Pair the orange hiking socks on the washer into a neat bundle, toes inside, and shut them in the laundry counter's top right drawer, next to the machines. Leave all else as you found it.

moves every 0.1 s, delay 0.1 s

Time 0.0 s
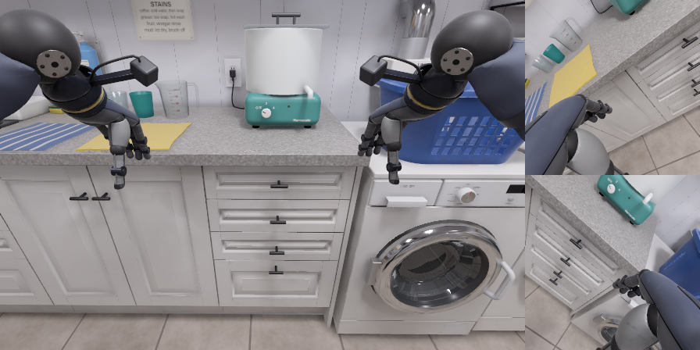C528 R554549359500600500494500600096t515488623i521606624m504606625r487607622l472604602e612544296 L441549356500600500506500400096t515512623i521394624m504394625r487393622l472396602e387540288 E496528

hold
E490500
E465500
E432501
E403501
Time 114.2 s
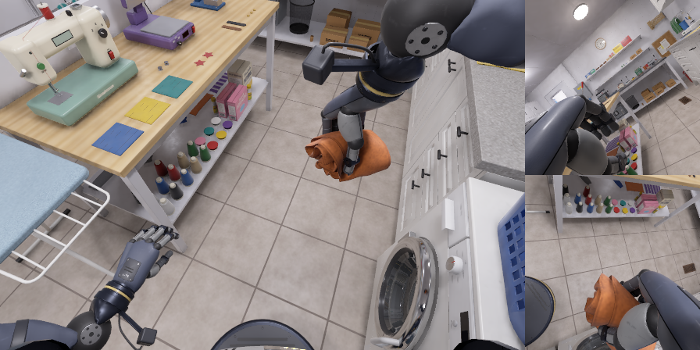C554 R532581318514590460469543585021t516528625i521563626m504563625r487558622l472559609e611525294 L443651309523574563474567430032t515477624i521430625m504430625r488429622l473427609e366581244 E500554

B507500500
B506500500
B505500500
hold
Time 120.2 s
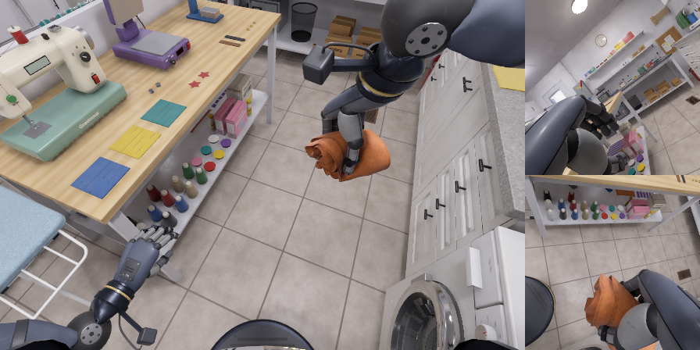C554 R532581318514591460469543585021t516528625i521563626m504563625r487558622l472559609e611525294 L443651309523574563474567430032t515477624i521430625m504430625r488429622l473427609e366581244 E500554

B505500500
B504500500
hold
hold
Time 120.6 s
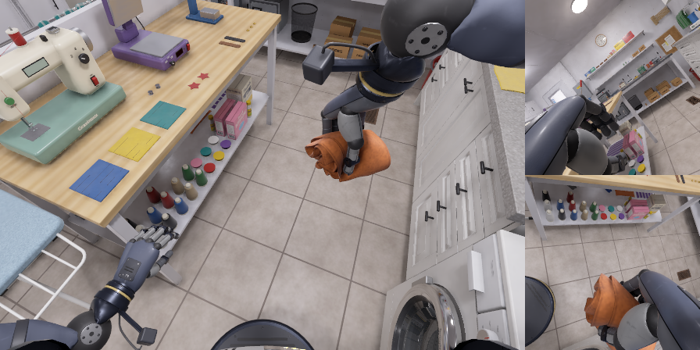C554 R532581318514590460469543585021t516528625i521563626m504563625r487558622l472559609e611525294 L443651309523574563474567430032t515477624i521430625m504430625r488429622l473427609e366581243 E500554

B501500500
B503500500
B505500500
B506500500
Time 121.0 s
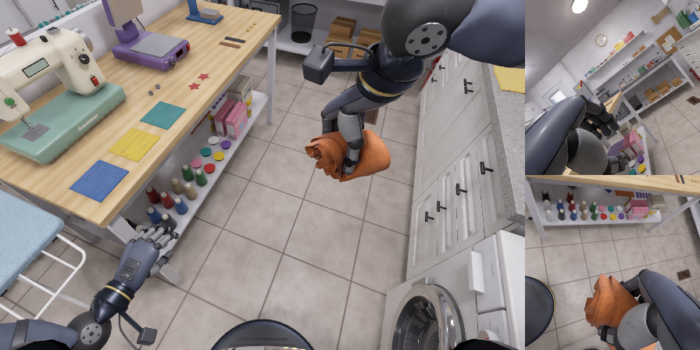C554 R532581318514591460469542585021t516528625i521563626m504563625r487558622l472559609e611525294 L443651309523574563474567430032t515477624i521430625m504430625r488429622l473427609e366581244 E500554

B507500501
B509500501
B510500500
B510500500
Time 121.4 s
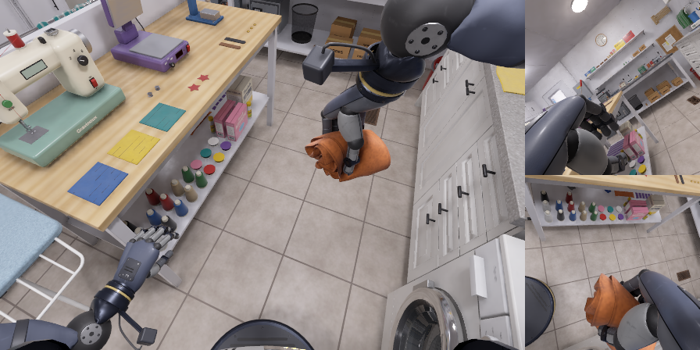C554 R532581318514591460469543585021t516528625i521563626m504563625r487558622l472559609e611525294 L443651309523574563474567430032t515477624i521430625m504430625r488429622l473427609e366581244 E500554

B510500500
B510500500
B510500500
B510500500
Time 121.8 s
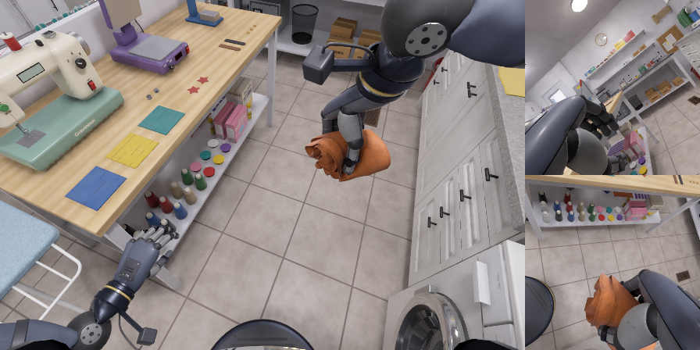C554 R532581318514590460469543585021t516528625i521563626m504563625r487558622l472559609e611525294 L443651309523574563474567430032t515477624i521430625m504430625r488429622l473427609e366581244 E500554

B509500500
B508500500
B507500500
B506500500
